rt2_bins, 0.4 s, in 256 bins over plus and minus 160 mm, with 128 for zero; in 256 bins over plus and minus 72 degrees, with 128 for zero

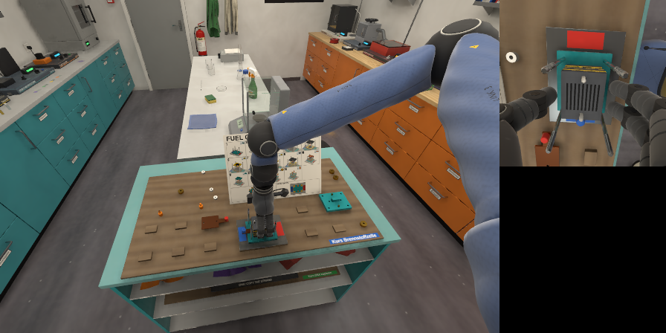R 570 -78 93, 1 -1 -100, -100 -9 -1, 68, tips 0 -46 177, 15 44 178, -15 44 178. Base. Head -4 42. Camera 141 -10 756, 74 -4 -67, -6 -100 0

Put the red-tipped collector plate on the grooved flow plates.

0 128 128 160 128 128 128 140 128 128 128 128 128 128 128 128 128 128 128 128 128 128
